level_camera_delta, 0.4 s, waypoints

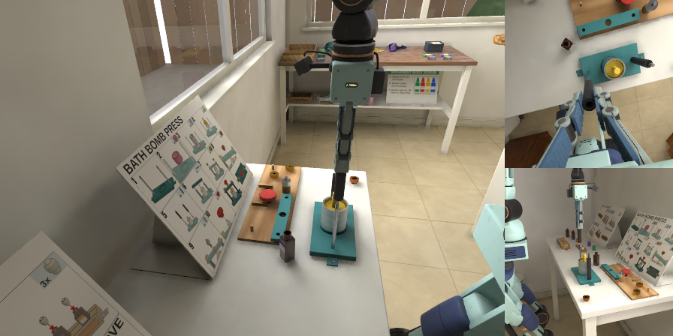R 154 291 518, 0 100 0, 22 0 97, 18. Base. Camera 533, -3 50 86, 100 5 0

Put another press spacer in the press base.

R499576499501500501483 B500500500
